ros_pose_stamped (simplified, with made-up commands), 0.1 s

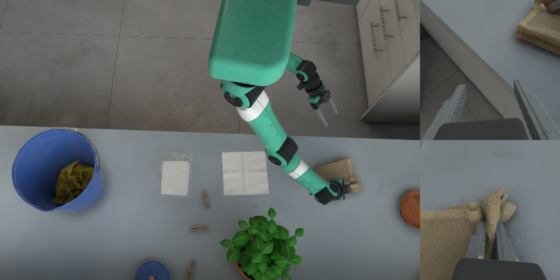R 472 -245 23, 53 42 -74, 24 -91 -34, 10. L 363 2 89, 61 -33 -72, -48 -88 -1, 60. Base. Camera 1 -717 1491, -6 35 -93, 98 19 1
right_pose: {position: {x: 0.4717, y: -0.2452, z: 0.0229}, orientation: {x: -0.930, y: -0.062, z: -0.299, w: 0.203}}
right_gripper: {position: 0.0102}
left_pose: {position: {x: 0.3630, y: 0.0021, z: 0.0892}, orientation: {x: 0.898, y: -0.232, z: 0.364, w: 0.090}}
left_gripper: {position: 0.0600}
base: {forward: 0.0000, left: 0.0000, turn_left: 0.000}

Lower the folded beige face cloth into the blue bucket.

right_pose: {position: {x: 0.4667, y: -0.2385, z: 0.0370}, orientation: {x: -0.931, y: -0.050, z: -0.330, w: 0.146}}
right_gripper: {position: 0.0056}
left_pose: {position: {x: 0.3622, y: 0.0027, z: 0.0890}, orientation: {x: 0.898, y: -0.232, z: 0.364, w: 0.090}}
